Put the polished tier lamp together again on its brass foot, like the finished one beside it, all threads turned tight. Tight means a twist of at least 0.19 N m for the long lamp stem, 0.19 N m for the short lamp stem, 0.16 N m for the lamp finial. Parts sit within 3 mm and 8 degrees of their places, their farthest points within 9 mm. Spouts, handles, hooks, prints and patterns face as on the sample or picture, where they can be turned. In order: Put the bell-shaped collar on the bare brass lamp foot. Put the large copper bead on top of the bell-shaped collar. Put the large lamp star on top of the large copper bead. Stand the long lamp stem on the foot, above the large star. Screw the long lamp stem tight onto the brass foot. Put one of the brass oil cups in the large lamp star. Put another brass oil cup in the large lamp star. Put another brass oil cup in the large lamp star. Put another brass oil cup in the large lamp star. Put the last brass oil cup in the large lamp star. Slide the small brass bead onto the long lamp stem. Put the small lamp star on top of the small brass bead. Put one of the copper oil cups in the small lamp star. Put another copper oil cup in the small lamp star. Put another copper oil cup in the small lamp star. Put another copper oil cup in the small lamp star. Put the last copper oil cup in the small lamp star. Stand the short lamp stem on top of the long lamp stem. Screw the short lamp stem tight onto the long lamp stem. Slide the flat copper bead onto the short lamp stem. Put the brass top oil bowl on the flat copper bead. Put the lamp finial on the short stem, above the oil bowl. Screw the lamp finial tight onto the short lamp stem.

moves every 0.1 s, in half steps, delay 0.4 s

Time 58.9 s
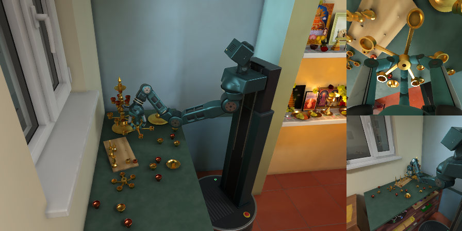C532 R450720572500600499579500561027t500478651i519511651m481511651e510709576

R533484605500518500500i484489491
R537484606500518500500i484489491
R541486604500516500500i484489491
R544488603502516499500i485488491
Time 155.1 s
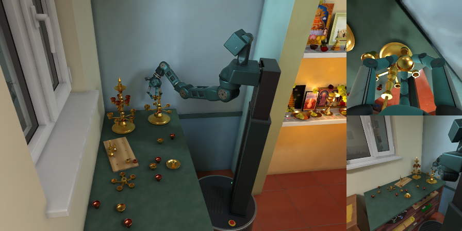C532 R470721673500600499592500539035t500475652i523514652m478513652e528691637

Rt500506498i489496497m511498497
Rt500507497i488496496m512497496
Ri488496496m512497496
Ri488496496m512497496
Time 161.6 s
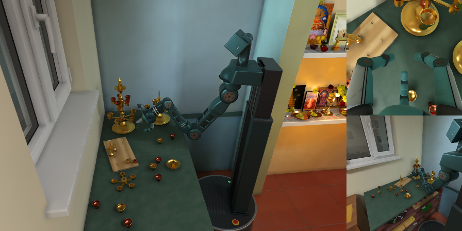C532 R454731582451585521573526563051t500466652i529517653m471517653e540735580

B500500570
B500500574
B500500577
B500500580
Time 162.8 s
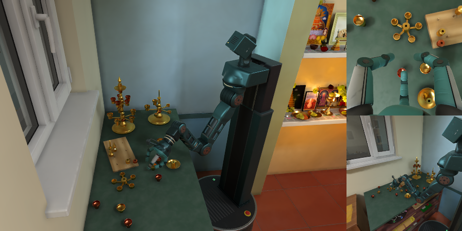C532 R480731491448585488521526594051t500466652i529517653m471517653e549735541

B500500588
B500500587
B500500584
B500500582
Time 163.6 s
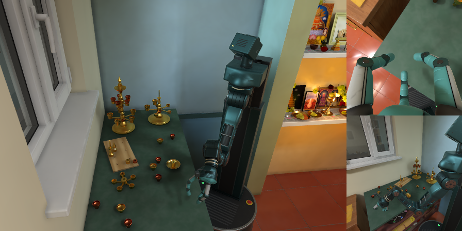C532 R537731441460585464472526592051t500466652i529517653m471517653e573735519

B500500565
B500500561
B500500556
R498500501 B500500551
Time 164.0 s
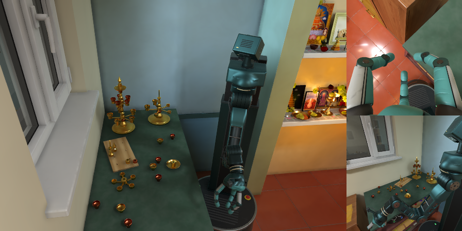C532 R568731430469585456452526584051t500466652i529517653m471517653e586735513

B500500545
B500500540
B500500534
B500500529
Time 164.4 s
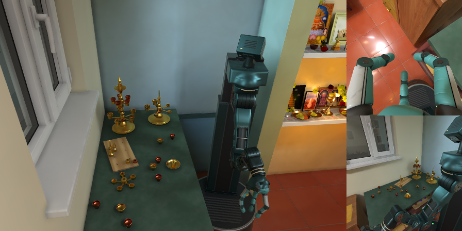C532 R594731426477585452439526574051t500466652i529517653m471517653e598735511

B500500522
R497500499 B500500517
B500500510
B501500504
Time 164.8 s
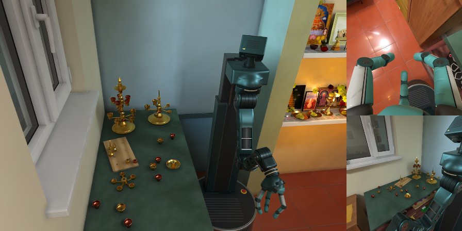C532 R610731425483585449431526567051t500466652i529517653m471517653e606735511

B508500500
B521500500
B537500500
B549500500
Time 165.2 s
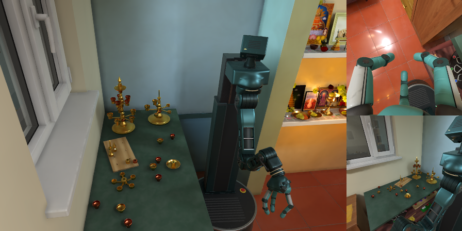C532 R617731426485585449428526564051t500466652i529517653m471517653e609735511

B557500499
B560500499
B558500500
B552500500
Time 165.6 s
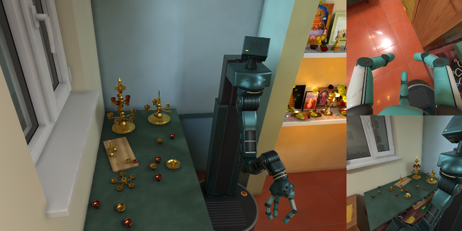C532 R617730416485584448428527564051t500466652i529517653m471517653e609735503

B541500500
B527500500
B511500500
B502500497
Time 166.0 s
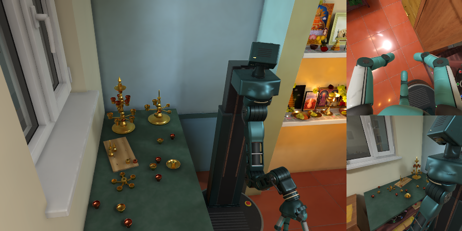C532 R619731391485585449428526564051t500466652i529517653m471517653e611735479

B499500492
R499498503 B499500485
B500500479
B500500473
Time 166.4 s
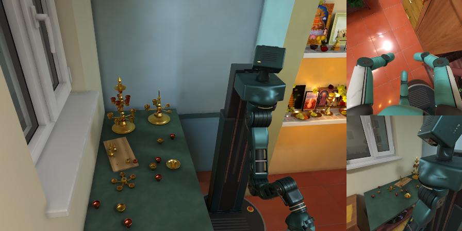C532 R620731381485585449428526564051t500466652i529517653m471517653e612735466

R498500501 B500500468
B500500462
B500500457
R499500498 B500500451
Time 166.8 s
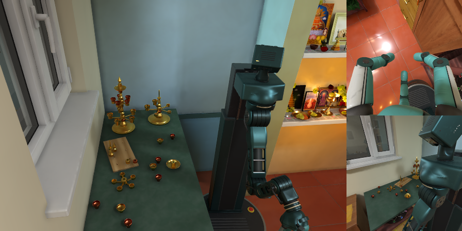C532 R613731381483585450431526567051t500466652i529517653m471517653e610735467

R497500499500502500500 B500500446
B500500442
B500500438
B500500433
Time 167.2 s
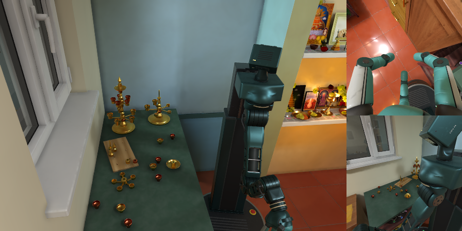C532 R595731382477585452439526575051t500466652i529517653m471517653e603735467

B500500429
B500500425
B500500423
B500500420
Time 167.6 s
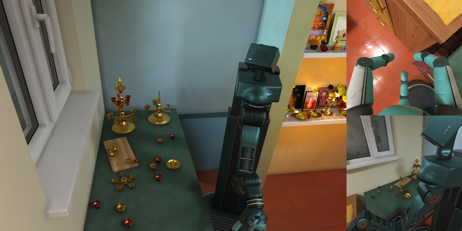C532 R569731386469585457454526585051t500466652i529517653m471517653e592735468

B500500418
R498500501 B500500415
B500500413
B500500412
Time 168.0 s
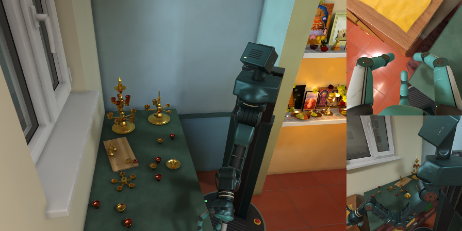C532 R538731398460585465473526593051t500466652i529517653m471517653e579735473

B500500411
B500500410
B500500411
B500500411
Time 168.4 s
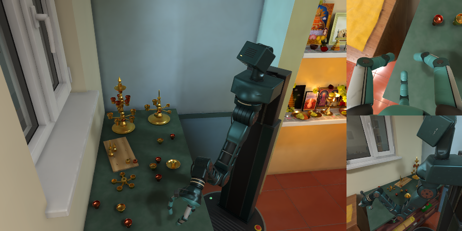C532 R507731419453585476497526596051t500466652i529517653m471517653e566735482

B500500412
B500500413
B500500415
B500500416
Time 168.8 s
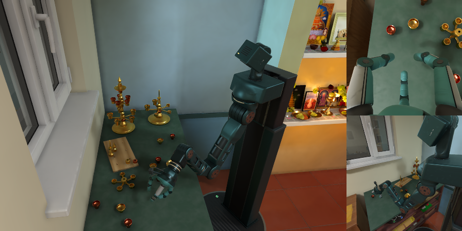C532 R482731448448585489522526594051t500466652i529517653m471517653e554735494

B500500419
B500500423
B500500426
B500500429
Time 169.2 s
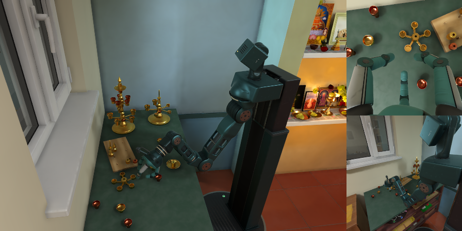C532 R465731483447585502545526585051t500466652i529517653m471517653e547735509

R501500497 B500500432
B500500437
B500500442
B500500447
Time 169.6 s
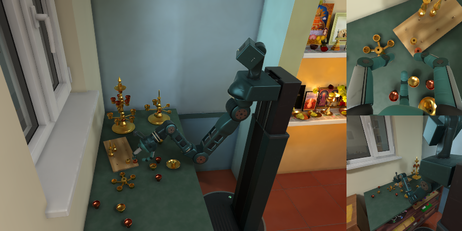C532 R458731516449585514563526573051t500466652i529517653m471517653e543735523

B500500451
B500500456
B500500462
B500500468
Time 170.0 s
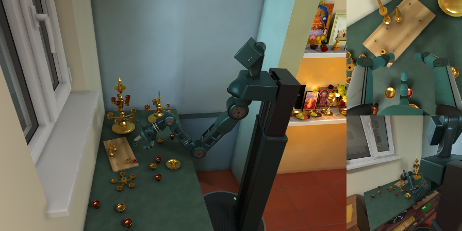C532 R458731543452585523575526561051t500466652i529517653m471517653e543735535

R499500498 B500500474
B500500479
B500500485
R499500498 B500500491
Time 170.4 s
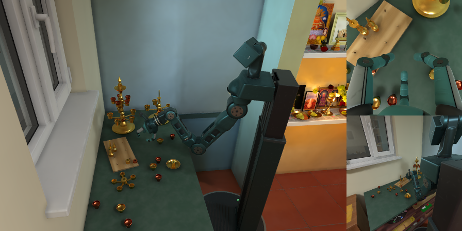C532 R460731561455585529582526551051t500466652i529517653m471517653e544735543

hold
hold
hold
R505496502497500497500
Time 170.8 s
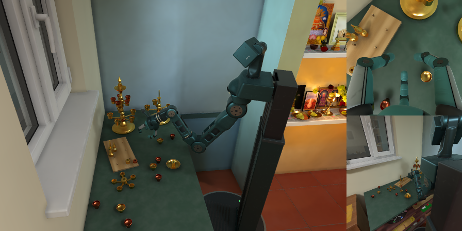C532 R462731569457585531585526546051t500466652i529517653m471517653e545735547

R514492508495502491500
R527494513489504483500
R536500516483506479500
R542508520480506476500
R545512523479506474500
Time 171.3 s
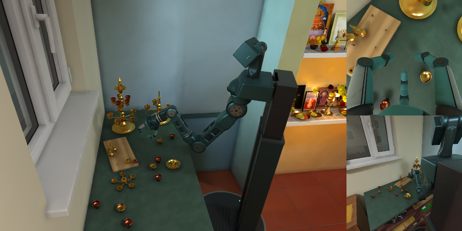C532 R463731569457585531585526546051t500466652i529517653m471517653e545735548

R547516522479506474500
R545518523479508474500
R543522522479508474500
R540522519480506476500
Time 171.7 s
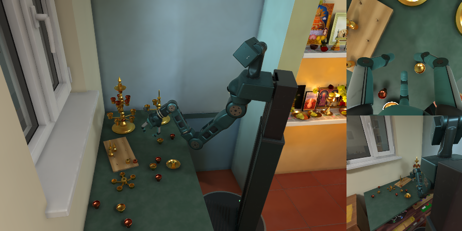C532 R470731572471593523590518541051t500466652i529517653m471517653e541732553

R528526513485504482500
R516530509489504487500
R508530503
R503522501
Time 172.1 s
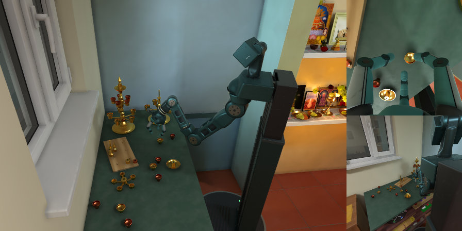C532 R480735577490599509594507534051t500466652i529517653m471517653e541730559

R500512500500500500500
R500504500
hold
hold
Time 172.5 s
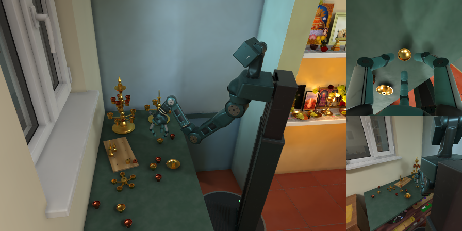C532 R484741578500600500595500531051t500466652i529517653m471517653e542730561

hold
R500514500
R501528502
R501536502
R501536502t500502500i497498500m503498500
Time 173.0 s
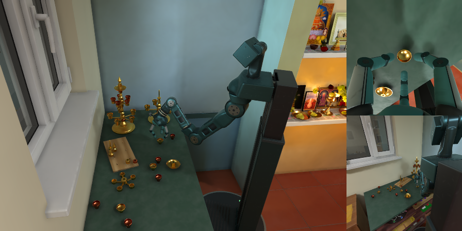C532 R484743578500600500595500531051t500466652i529517653m471517653e543731561

R500532500t500508500i495497500m505497500
R500524500t500510500
R500512500t500504500i495497500m505497500
Rt500504500i496497500m505497500
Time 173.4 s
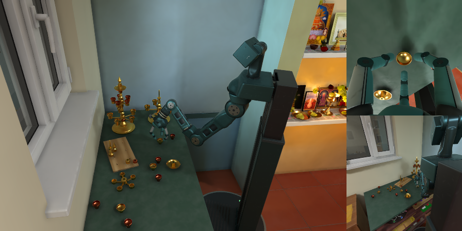C532 R485747579500600500595500531051t500466652i529517653m471517653e545732560

R500502500t500502499i496498498m504497498
Rt500506498i493496497m508495497
Rt500508497i489494495m511494495
hold
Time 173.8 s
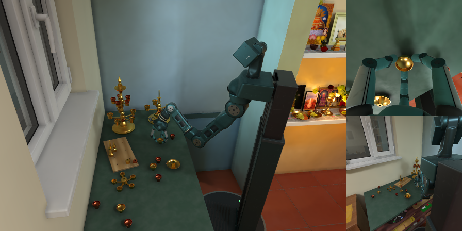C532 R485752579500600500595500531039t500474652i524514653m475514653e548734559

Ri490494496
Ri491494496
R500498500
R501486502500502500500
R502470510500504500500
R507456534500512500500
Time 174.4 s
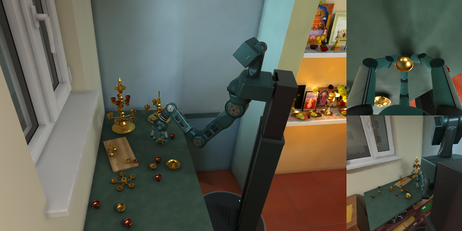C532 R485753579500600500595500531036t500475652i523513652m477513652e548734558

R514452557500520500500
R518452579500526500500
R521452593500530500500
R524458600500530500500
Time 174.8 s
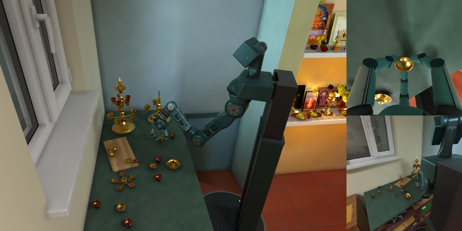C532 R485749580500600500596500529036t500475652i523513652m477513652e547733559

R523464598500530500500
R519474587502526499500
R515484571502522499500
R510496548502514499500
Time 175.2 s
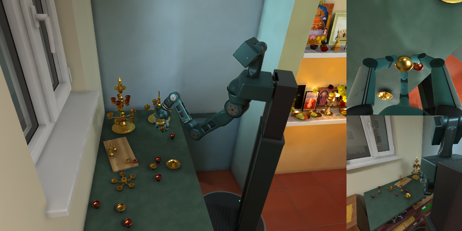C532 R489739597500600500600500510036t500475652i523513652m477513652e544728569

R507504529500508500500i491494496m509493496
Ri491494496m509493496
R501502504i491494496m509493495
R500500500502500499500i491494496m509493495
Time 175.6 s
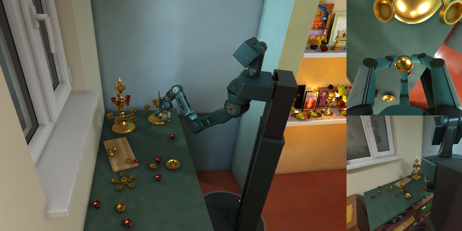C532 R492734615500600500600500492036t500475652i523513652m477513652e544722579

Ri492494496m509493496
Rt500507497i492494496m509493496
Ri492494496m509493496
Ri492494496m509493496
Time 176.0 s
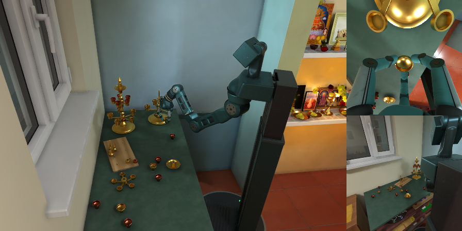C532 R493735617500600500599500490035t500475652i523513652m477513652e545721580

R499498498i492493496m509493496 B500500504
Ri492493496m509493496 B500500514
Ri492493496m509493496 B500500524
R499500496i492493496m509492496 B500500524
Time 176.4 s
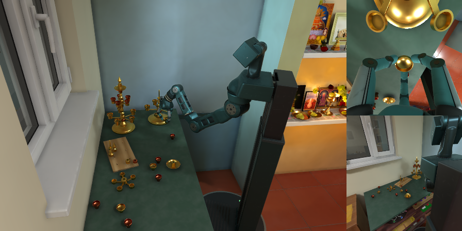C532 R493735617500600500599500490035t500475652i523513652m477513652e545721580

R499500498i492493496m509492496
Ri492493497m509492496
Ri492493497m509492496
Ri492493497m509492496
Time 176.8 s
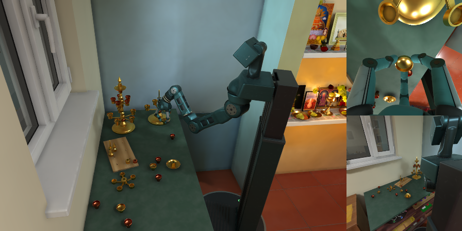C532 R489735612500600500600500494035t500475652i523513652m477513652e543721578

Ri492493496m509492496
Ri492493496m509492496
Ri492493496m508492496
Ri492493496m508492496
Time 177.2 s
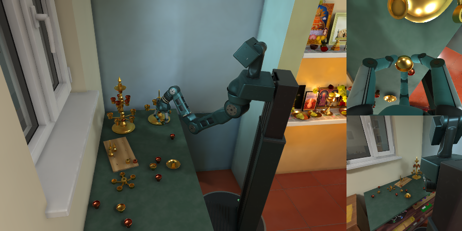C532 R488735610500600500600500496036t500475652i523513652m477513652e542721576

Ri492493496m508492496
Ri492493496m508492496
Ri492493496m508492496
R508492505500502500500i492493496m508492496
R520482514500506500500i492493496m508492496
R539474528500514500500i492493497m508492496
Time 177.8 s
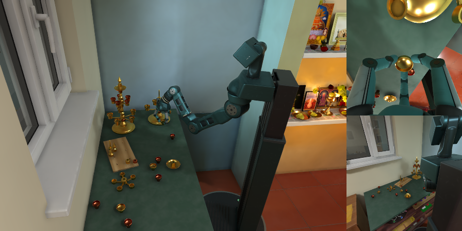C532 R488735610500600500600500495035t500475652i523513652m477513652e542721577

R556470545500520500500i492493497m508492496
R567470562500524500500i492493497m508492496
R567470573500528500500i492493496m508492496
R556470583500528500500i492493496m508492496
R545470592500526500500i492493496m508492496
